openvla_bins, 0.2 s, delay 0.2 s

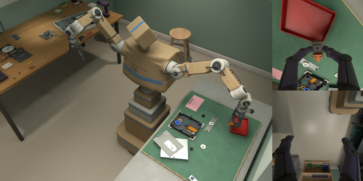R -464 -260 1866, 2 71 70, 80 41 -44, 126, tips 0 -74 146, 0 74 147. L 657 222 1590, 1 71 70, 6 70 -71, 23, tips 0 20 146, 0 -19 146. Base. Camera 1386, -2 -71 -70

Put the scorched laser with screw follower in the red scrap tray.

128 128 128 128 128 128 255 128 128 128 128 128 128 146 135 139 128 144 144 16 128 128 128 128 128 128 128 128 128
